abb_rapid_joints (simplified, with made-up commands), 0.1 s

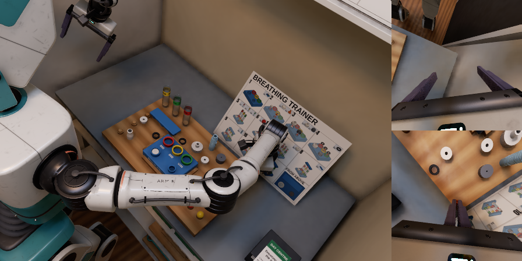R joints 93 58 -105 57 -82 80 -124, 524 -524 52, 0 0 -100, 84 54 0, 6. L joints 138 8 -137 82 -48 95 -116, 455 194 271, -12 44 -89, -30 84 45, 128. Torso joints 333. Base. Camera -121 -554 993, 57 25 -78, 55 -82 14
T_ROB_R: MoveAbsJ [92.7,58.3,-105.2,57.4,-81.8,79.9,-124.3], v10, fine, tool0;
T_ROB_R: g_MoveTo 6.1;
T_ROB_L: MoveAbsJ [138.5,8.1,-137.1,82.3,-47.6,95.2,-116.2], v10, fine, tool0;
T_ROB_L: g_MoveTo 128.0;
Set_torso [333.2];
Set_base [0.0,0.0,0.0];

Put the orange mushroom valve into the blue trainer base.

T_ROB_R: MoveAbsJ [96.2,59.9,-104.6,61.3,-82.9,83.4,-122.0], v200, fine, tool0;
T_ROB_R: g_MoveTo 0.0;
T_ROB_L: MoveAbsJ [138.5,8.1,-137.1,82.4,-47.7,95.2,-116.2], v10, fine, tool0;
